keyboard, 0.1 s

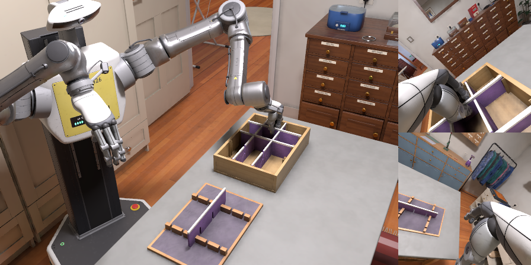R -251 584 832, 0 100 0, 60 0 -80, 104, tips 9 -10 133, 25 112 135, 7 113 135, -11 113 131. L 247 820 1252, 4 100 4, -58 5 -82, 4, tips 17 -39 135, 25 -60 136, 7 -60 135, -11 -59 132. Base. Camera 893, -2 55 83, 100 3 0

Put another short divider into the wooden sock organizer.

L> a4 r16 s6 e1 z9 thumb 0 3 0 index 0 -2 0 middle 0 -2 0 ring 0 -3 0
